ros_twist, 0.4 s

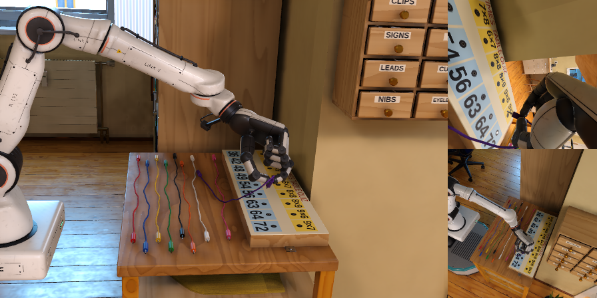R 730 -60 899, 12 -66 -74, 98 19 -2, 0, tips 25 54 154, 26 79 156, 9 64 89, -14 61 80, -31 59 72. Base. Camera 454 -1249 1438, 12 93 -35, 99 -11 5

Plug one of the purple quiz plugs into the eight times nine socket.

twist: {linear: {x: 0.173, y: 0.041, z: -0.070}, angular: {x: -0.14, y: -0.05, z: 0.51}}
gripper: {position: 0.000}
thumb: {thumb_x: 0.000, thumb_y: 0.000, thumb_z: 0.000}
index: {index_x: 0.000, index_y: 0.000, index_z: 0.000}
middle: {middle_x: 0.000, middle_y: 0.000, middle_z: 0.000}
ring: {ring_x: 0.000, ring_y: 0.000, ring_z: 0.000}
little: {little_x: 0.000, little_y: 0.000, little_z: 0.000}
cmd_vel: {linear: {x: 0.000, y: 0.000}, angular: {z: 0.000}}
